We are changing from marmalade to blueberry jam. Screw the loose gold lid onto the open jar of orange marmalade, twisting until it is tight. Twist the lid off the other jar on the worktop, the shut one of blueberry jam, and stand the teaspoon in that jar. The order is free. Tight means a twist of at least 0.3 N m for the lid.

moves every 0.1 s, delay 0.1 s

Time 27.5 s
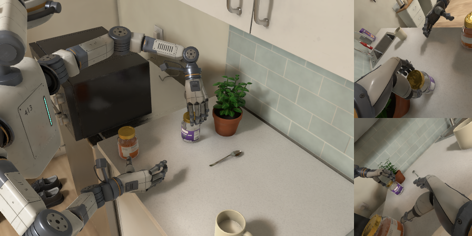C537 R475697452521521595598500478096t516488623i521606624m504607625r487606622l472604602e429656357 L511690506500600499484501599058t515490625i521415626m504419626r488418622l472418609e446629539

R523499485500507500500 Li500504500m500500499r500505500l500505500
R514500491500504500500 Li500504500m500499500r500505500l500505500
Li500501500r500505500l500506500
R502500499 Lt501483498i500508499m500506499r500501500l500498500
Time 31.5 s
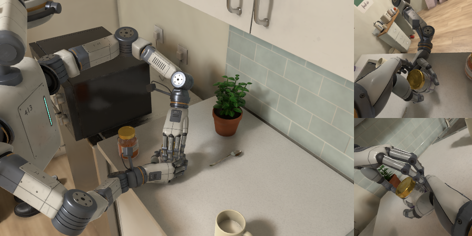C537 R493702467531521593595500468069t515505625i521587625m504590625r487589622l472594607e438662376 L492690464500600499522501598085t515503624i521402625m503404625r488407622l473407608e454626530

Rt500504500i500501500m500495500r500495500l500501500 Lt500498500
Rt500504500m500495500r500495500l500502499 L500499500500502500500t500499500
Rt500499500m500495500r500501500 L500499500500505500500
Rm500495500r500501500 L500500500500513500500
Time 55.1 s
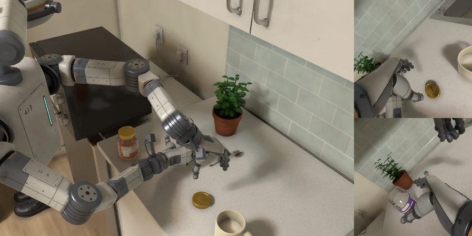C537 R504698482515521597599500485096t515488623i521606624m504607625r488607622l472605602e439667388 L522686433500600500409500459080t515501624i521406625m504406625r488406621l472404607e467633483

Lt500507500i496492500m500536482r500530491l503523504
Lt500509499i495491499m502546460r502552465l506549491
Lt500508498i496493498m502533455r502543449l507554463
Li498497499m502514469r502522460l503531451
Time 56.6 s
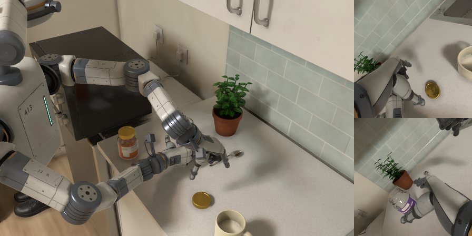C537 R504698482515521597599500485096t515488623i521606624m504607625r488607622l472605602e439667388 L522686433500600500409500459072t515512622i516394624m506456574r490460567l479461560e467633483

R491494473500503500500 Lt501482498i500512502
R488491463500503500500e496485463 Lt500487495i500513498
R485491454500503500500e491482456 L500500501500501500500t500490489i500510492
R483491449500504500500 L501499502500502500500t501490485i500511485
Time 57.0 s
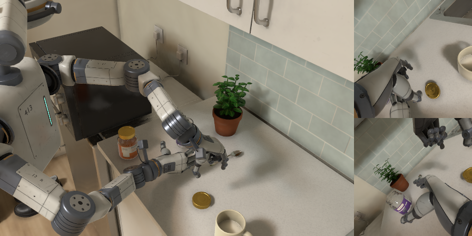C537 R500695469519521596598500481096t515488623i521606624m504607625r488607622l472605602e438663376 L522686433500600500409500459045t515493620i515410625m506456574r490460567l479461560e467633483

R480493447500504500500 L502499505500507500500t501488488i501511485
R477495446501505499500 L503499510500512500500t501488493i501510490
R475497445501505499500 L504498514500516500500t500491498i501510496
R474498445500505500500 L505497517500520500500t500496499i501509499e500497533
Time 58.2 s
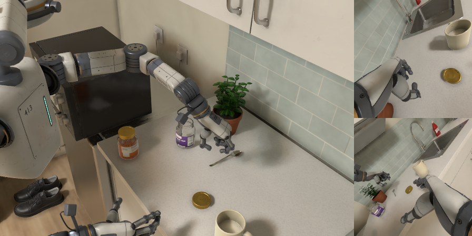C537 R469691400542521588590500457096t515488623i521606624m504607625r488607622l472605602e388646334 L528685452500600500407500538013t517474606i518436607m506457573r490460566l479461559e463633514

R496501491 L503515522500521500500t500499501i500497501m500500501r500500501l500500501
L503517522500521500500t500500501
L503518522500521499500
L503519523500521499500m500500501
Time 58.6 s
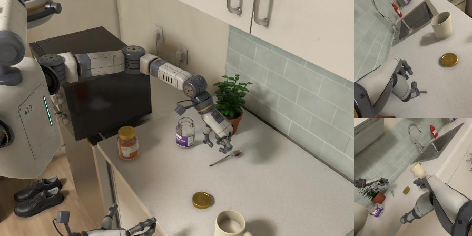C537 R468691397542521588590500457096t515488623i521606624m504607625r488607622l472605602e384644333 L529691461499600500424500565012t517472606i518434607m506457574r490460566l478461559e460638520

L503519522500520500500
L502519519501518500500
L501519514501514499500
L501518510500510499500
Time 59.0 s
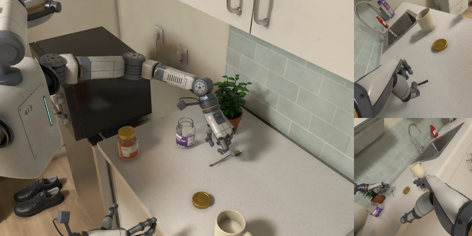C537 R468691397542521588590500457096t515488623i521606624m504607625r488607622l472605602e384644333 L531700470499600500445500583012t517473606i518433608m506457574r490460566l478461560e459644520

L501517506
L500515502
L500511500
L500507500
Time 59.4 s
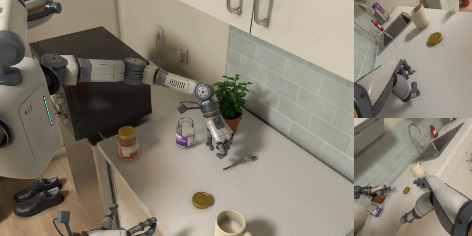C537 R468691397542521588590500457096t515488623i521606624m504607625r488607622l472605602e384644333 L531706472500600499450501587012t517473606i518433608m506457574r490460566l478461560e460648517

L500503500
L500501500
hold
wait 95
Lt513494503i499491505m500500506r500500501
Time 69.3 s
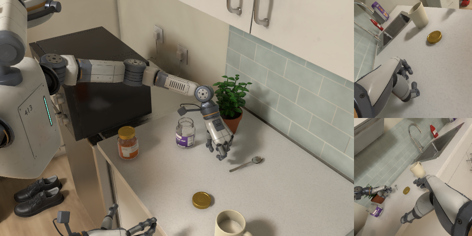C537 R468691397542521588590500457096t515488623i521606624m504607625r488607622l472605602e384644333 L531708472500600499450500587012t517473606i518433608m506457574r490460566l478461560e460649517

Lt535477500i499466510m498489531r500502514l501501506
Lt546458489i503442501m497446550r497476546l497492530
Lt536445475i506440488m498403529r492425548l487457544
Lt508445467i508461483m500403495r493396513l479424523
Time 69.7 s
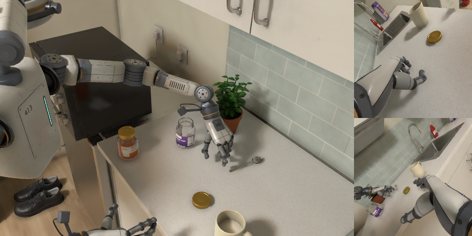C537 R468691397542521588590500457096t515488623i521606624m504607625r488607622l472605602e384644333 L531708472500600499450500587021t559445604i518388616m503429620r489453600l480459579e460649517

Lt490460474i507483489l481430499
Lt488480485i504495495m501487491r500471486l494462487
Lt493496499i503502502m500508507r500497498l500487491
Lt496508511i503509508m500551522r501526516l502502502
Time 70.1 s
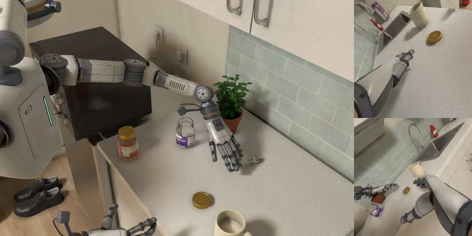C537 R468691397542521588590500457096t515488623i521606624m504607625r488607622l472605602e384644333 L531708472500600499450501587025t558397573i526360601m504352607r483361603l459384592e460649517

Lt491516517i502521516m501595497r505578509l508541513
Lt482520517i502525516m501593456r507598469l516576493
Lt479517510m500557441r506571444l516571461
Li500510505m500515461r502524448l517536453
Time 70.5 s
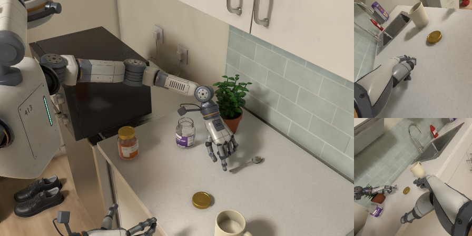C537 R468691397542521588590500457096t515488623i521606624m504607625r488607622l472605602e384644333 L531708472500600499450500587000t544414592i529384618m505456592r489455597l465447597e460649517

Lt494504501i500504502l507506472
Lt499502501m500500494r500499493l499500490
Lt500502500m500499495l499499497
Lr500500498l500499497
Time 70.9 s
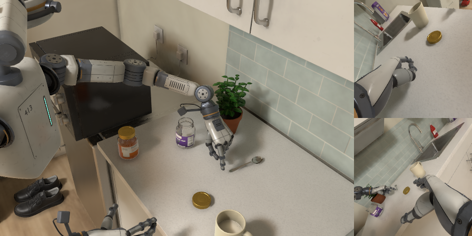C537 R468691397542521588590500457096t515488623i521606624m504607625r488607622l472605602e384644333 L531708472500600499450500587000t533421594i529390621m505461567r490462560l478463557e460649517

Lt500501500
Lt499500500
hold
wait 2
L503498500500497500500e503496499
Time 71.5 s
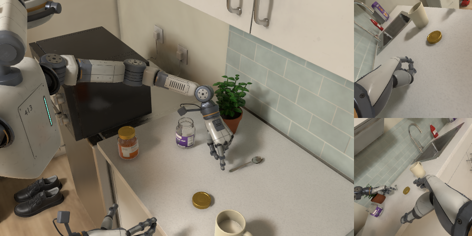C537 R468691397542521588590500457096t515488623i521606624m504607625r488607622l472605602e384644333 L531708472500600499450500587000t532422594i529390621m505460564r490462559l478462555e460649517

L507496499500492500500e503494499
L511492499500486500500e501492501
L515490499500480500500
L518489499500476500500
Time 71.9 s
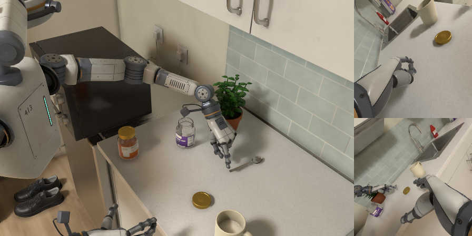C537 R468691397542521588590500457096t515488623i521606624m504607625r488607622l472605602e384644333 L534705472500600500437500578000t532422594i529390621m505460564r490462559l478462555e460647517

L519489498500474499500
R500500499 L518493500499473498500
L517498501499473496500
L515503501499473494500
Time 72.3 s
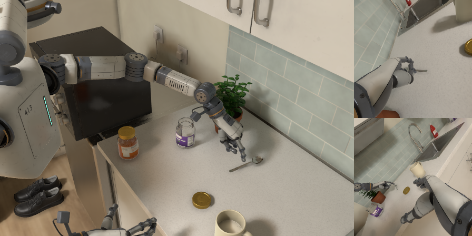C537 R468691396542521588590500457096t515488623i521606624m504607625r488607622l472605602e384644333 L543702472502600500412502548000t532422594i529390621m505460564r490462559l478462555e462643515

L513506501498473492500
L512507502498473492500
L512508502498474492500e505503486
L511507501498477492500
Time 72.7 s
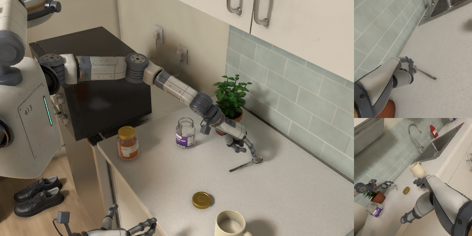C537 R468691396542521588590500457096t515488623i521606624m504607625r488607622l472605602e384644333 L549704473513599501401513510000t532422594i529390621m505460564r490462559l478462555e463642513

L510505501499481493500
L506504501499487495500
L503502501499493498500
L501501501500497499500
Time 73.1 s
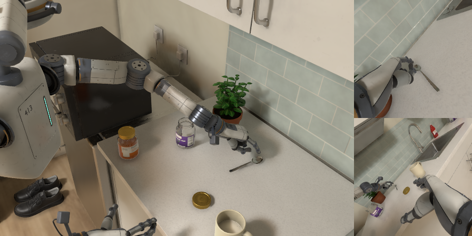C537 R468691396542521588590500457096t515488623i521606624m504607625r488607622l472605602e384644333 L552706473522598503403522486000t532422594i529390621m505460564r490462559l478462555e464645506

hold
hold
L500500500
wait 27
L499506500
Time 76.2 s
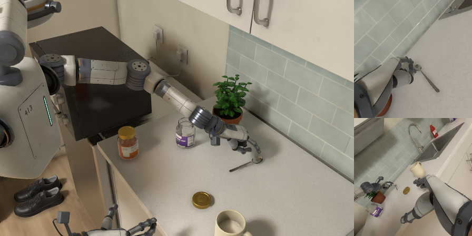C537 R468691396542521588590500457096t515488623i521606624m504607625r488607622l472605602e384644333 L553707473522597503404522484000t532422594i529390621m505460564r490462559l478462555e464645506

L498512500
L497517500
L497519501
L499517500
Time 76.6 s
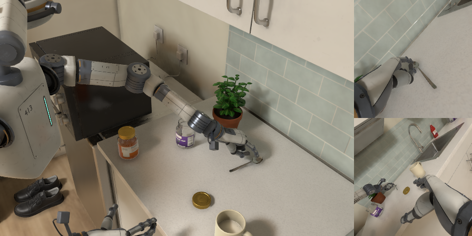C537 R468691396542521588590500457096t515488623i521606624m504607625r488607622l472605602e384644333 L552712473522597503404522484000t532422594i529390621m505460564r490462559l478462555e464648505

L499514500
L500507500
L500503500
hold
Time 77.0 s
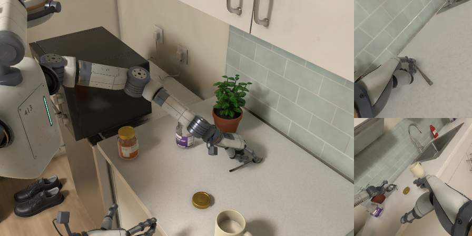C537 R468691396542521588590500457096t515488623i521606624m504607625r488607622l472605602e384644333 L551716473523597503404523485000t532422594i529389621m505460564r490462559l478462555e463651504

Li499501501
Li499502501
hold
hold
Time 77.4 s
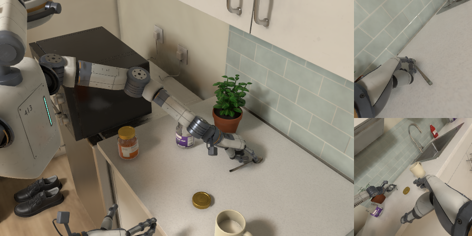C537 R468691396542521588590500457096t515488623i521606624m504607625r488607622l472605602e384644333 L551717473523597503404523485000t532422594i529389621m505460564r490462559l478462555e463651503

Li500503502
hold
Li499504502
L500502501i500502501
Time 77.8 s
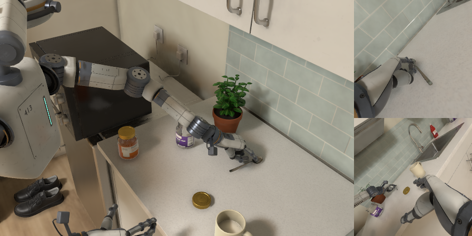C537 R468691396542521588590500457096t515488623i521606624m504607625r488607622l472605602e384644333 L551717473523597503404523485000t532422594i529389621m505460564r490462559l478462555e463651503

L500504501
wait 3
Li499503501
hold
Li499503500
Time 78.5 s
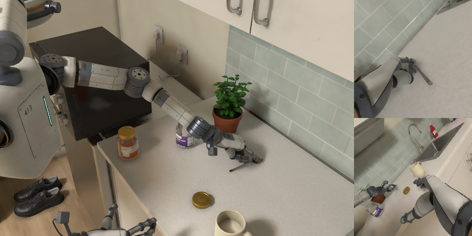C537 R468691396542521588590500457096t515488623i521606624m504607625r488607622l472605602e384644333 L552717473523597503404523484000t532422594i530388621m505460564r490462559l478462555e463651503

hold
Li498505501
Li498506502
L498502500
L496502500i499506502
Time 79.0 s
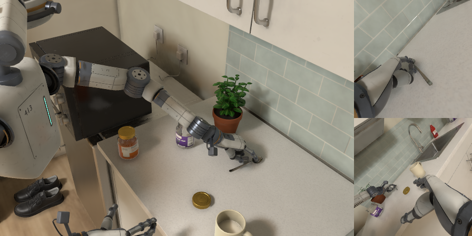C537 R468691396542521588590500457096t515488623i521606624m504607625r488607622l472605602e384644333 L552717473523597503404523484000t532422594i529388620m505460564r490462559l478462555e463651503

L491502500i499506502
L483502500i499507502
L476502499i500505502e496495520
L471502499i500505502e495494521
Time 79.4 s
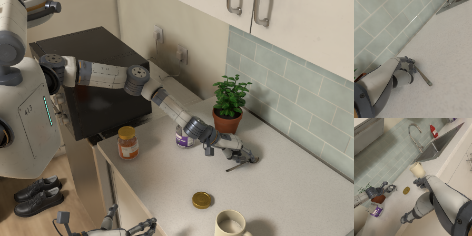C537 R468691396542521588590500457096t515488623i521606624m504607625r488607622l472605602e384644333 L548717473523597503404523484000t532422594i528390620m505460564r490462559l478462555e463651507

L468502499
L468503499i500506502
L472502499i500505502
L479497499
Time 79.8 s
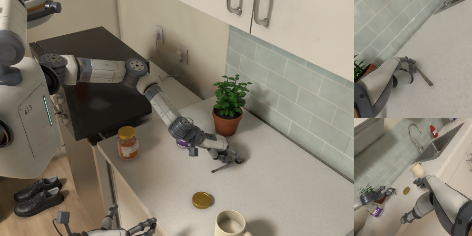C537 R468691396542521588590500457096t515488623i521606624m504607625r488607622l472605602e384643333 L535717473524597503404524484000t532422594i528391621m505460564r490462559l478462555e460649516

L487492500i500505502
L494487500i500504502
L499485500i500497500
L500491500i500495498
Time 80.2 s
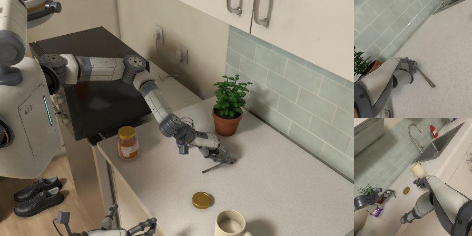C537 R468691396542521588590500457096t515488623i521606624m504607625r488607622l472605602e384644333 L529715472522597503404523484000t532422594i528396623m505460564r490462559l478462555e458648521

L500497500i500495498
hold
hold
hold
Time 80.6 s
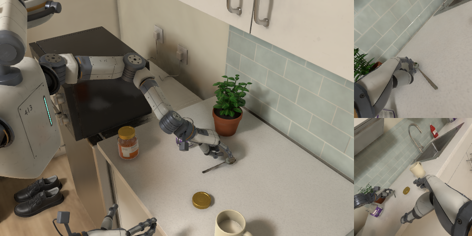C537 R468691396542521588590500457096t515488623i521606624m504607625r488607622l472605602e384643333 L529711472522597503404522484000t532422594i529390622m505460564r490462559l478462555e458647521

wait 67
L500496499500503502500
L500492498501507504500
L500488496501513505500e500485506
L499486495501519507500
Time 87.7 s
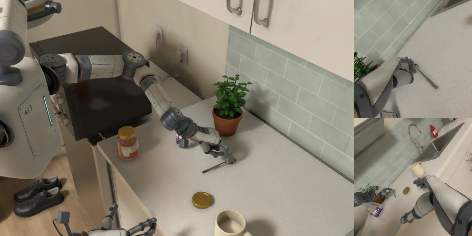C537 R468691396542521588590500457096t515488623i521606624m504607625r488607622l472605602e384643333 L529710472519598503403520489000t532422594i529390621m505460564r490462559l478462555e458645522

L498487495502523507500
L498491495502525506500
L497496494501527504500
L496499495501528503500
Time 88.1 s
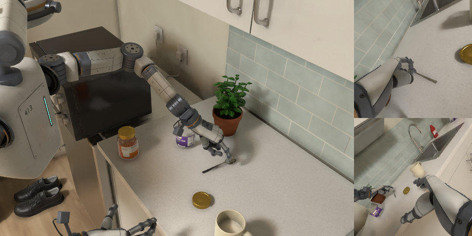C537 R468691396542521588590500457096t515488623i521606624m504607625r488607622l472605602e384644333 L527704469509600500404509527000t532422594i529390621m505460564r490462559l478462555e457639525

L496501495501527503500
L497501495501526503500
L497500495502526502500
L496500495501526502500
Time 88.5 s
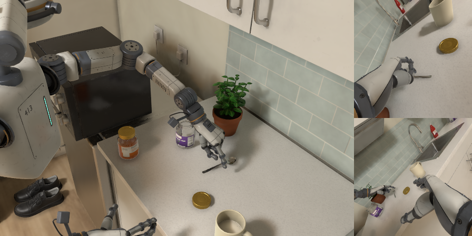C537 R468691396542521588590500457096t515488623i521606624m504607625r488607622l472605602e384644333 L526705467505600499419505558000t532422594i529390621m505460564r490462559l478462555e457637526

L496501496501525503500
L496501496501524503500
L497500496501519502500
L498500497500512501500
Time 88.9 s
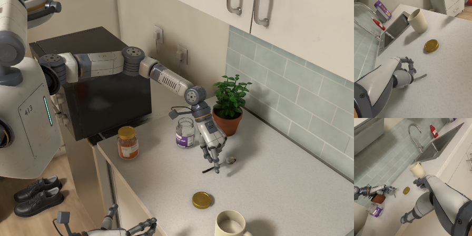C537 R468691396542521588590500457096t515488623i521606624m504607625r488607622l472605602e384644333 L524705465501600499445501584000t532422594i529390621m505460564r490462559l478462555e458641523

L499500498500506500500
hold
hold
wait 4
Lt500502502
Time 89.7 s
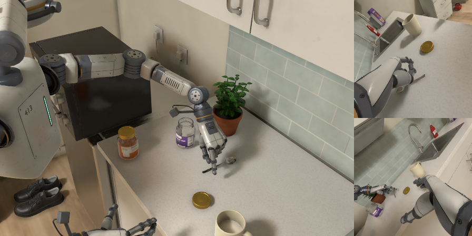C537 R468691396542521588590500457096t515488623i521606624m504607625r488607622l472605602e384644333 L524705465500600500456500590000t532422594i529390621m505460564r490462559l478462555e459642521

Lt499515516i496501501m501500501
Lt494547531i491502502m501499505r500500502l500500501
Lt488574528i490504502m501498507r500499505l501500502
Lt486568514i491504501m501499506l501499504
Lt488549499m500497506
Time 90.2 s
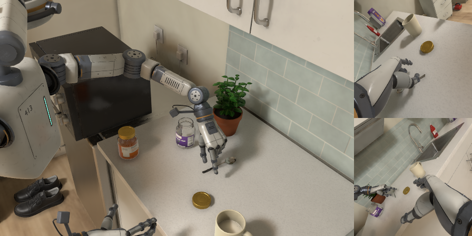C537 R468691396542521588590500457096t515488623i521606624m504607625r488607622l472605602e384644333 L524705465500600500455500590022t528463624i521392623m506459568r490462561l478462555e459642521

Lt493524495
Lr500499501
Lt499504499r500499501l500499501
Lr500499501
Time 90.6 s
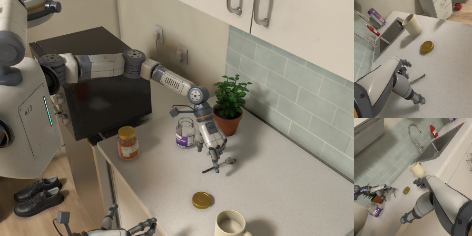C537 R468691396542521588590500457096t515488623i521606624m504607625r488607622l472605602e384644333 L524705465500600500455500590070t516511623i516394623m506456574r490461564l479462559e459642521

Lr500499501
Lr500499501
hold
Lr500500501
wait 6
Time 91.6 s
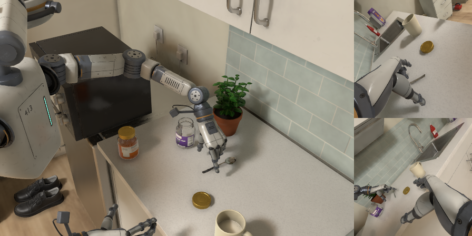C537 R468691396542521588590500457096t515488623i521606624m504607625r488607622l472605602e384644333 L524705465500600500455500590072t515512623i516394623m506456574r490460566l478461559e459642521

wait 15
L500501500t500492501i500508502
Lt500484501i500519497
L500501499t500485499i500518496
L501501499t500488494i500514488
L501502499t500489488i501512486
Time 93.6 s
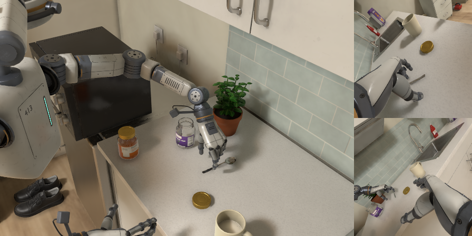C537 R468691396542521588590500457096t515488623i521606624m504607625r488607622l472605602e384644333 L524705464500600500455500590046t515496624i516414621m506456574r490460566l478461559e459643520

L501502499t501489485i501511489
L500502499t501489488i501510494
L500501499t501488493i501509498
L501501499i500505499
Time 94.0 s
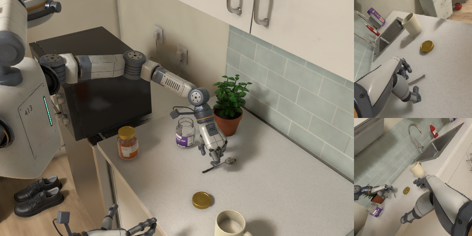C537 R468691396542521588590500457096t515488623i521606624m504607625r488607622l472605602e384644333 L524706464500600500455500590028t517484609i517426608m506456574r490460566l478461559e460643520

L501502499t501491499i501505500
L500502499t499501499i500502499
L500501499500499500500t500495498i502509497m500500497r500499498l501500498
L501501498t500499500i500501500m500501500r500499500l501500500
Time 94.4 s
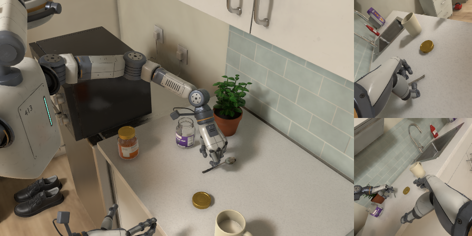C537 R468691396542521588590500457096t515488623i521606624m504607625r488607622l472605602e384644333 L524707464500600500455500589015t517475606i517433607m506456574r490460566l478461559e460644519

L501501498m500500501
L501502499t501500500i499500501m500500501r500500501l500500501
L501502499t501492497i501509497m500500498r500500498l500500498
L501502499t500498500i500502500m500500499r500501500l500501500
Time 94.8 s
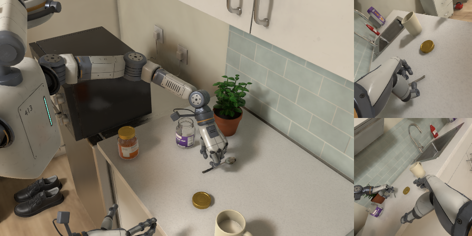C537 R468691396542521588590500457096t515488623i521606624m504607625r488607622l472605602e384644333 L525707463500600500455500589012t517473606i518435607m506457574r490459566l479461559e460644519

L500502499t500501501i500497501m500500501l500500501
L500502499i499494502
Lt500502501e501497499
L501502499
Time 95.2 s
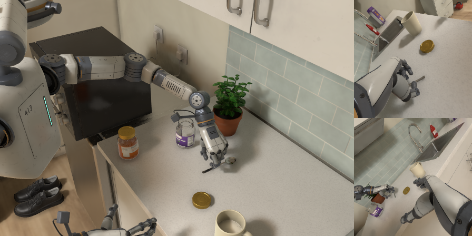C537 R468691396542521588590500457096t515488623i521606624m504607625r488607622l472605602e384644333 L525708462500600500455500589011t518472606i518435607m506457574r490460566l479461560e460644518

L501502499500499500500
L500504499
L500506500
L500508500
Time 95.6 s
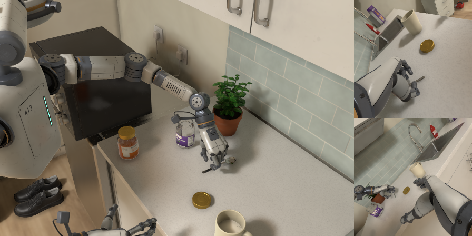C537 R468691396542521588590500457096t515488623i521606624m504607625r488607622l472605602e384644333 L525709462500600500454500589011t518472606i518435607m506457574r490460566l479461560e461644517

L500508500
L500509500
L500510500
L500512500
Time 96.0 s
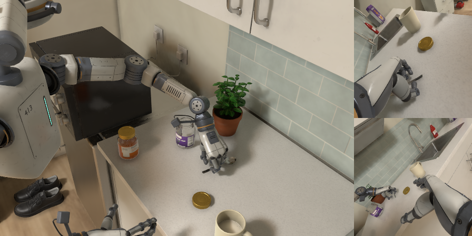C537 R468691396542521588590500457096t515488623i521606624m504607625r488607622l472605602e384644333 L525713462500600500454500589011t518472606i518435607m506457574r490460566l479461560e461646516

L500512500
L500508500
L500505500
hold
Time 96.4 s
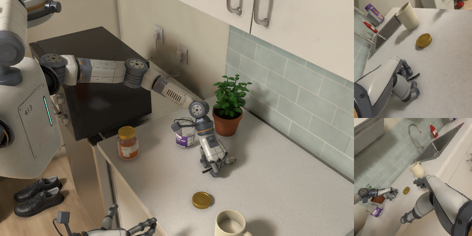C537 R468691396542521588590500457096t515488623i521606624m504607625r488607622l472605602e384644333 L525717462500600499454500589011t518472606i518435607m506457574r490460566l479461560e461649515

hold
hold
Li500499501
hold
hold
Li499499501
hold
Lt499501501
Li499499502
hold
Li499498502
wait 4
Li499497502
hold
hold
Li499496501
hold
hold
Lt500500501
hold
hold
hold
Li499499502
hold
L500503500
hold
hold
Lt500500499
Li499499501
hold
hold
Lt500498500i500502501
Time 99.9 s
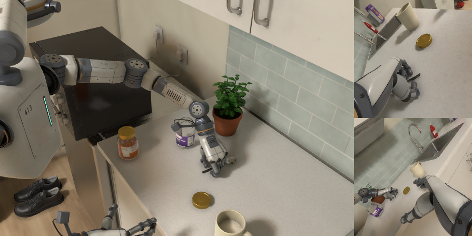C537 R468691396542521588590500457096t515488623i521606624m504607625r488607622l472605602e384644333 L525717462500600499454501589011t517472606i517434608m506457574r490460566l479461560e461649515

Lt500495500i500505500
hold
Li500505500
Li500505500
Lt500499500
